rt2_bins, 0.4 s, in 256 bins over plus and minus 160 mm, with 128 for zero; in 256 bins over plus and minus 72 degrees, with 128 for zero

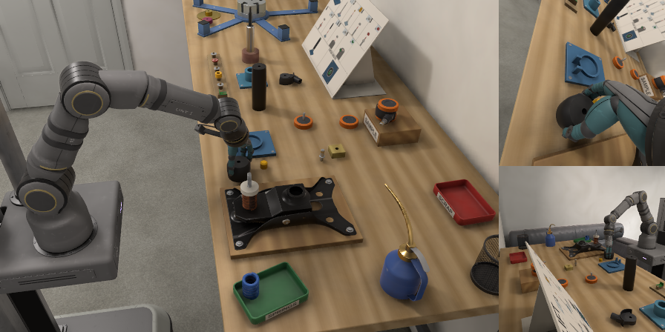R 501 126 32, -13 -16 -98, 61 76 -21, 57, tips 13 4 104, 20 74 105, 5 75 106. Base. Camera 392 -816 817, 11 76 -64, 99 -15 -1

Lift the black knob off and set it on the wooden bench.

0 128 128 127 128 128 128 54 128 121 128 128 133 128 128 132 128 128 128 128
